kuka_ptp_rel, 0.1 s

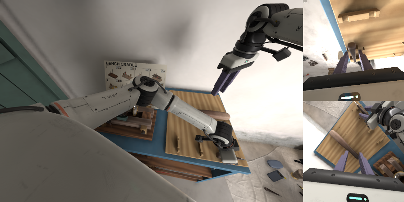R joints 107 -1 -112 41 -62 89 162, 594 -42 269, 0 0 -100, -84 54 0, 41. L joints 75 -4 -106 76 -115 42 23, 445 -208 31, 20 -49 -85, 93 38 0, 40. Torso joints 351. Base. Head 31 47. Camera 138 41 579, 58 35 -74, 52 -86 0

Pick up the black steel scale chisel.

L: GRIP(0.0)
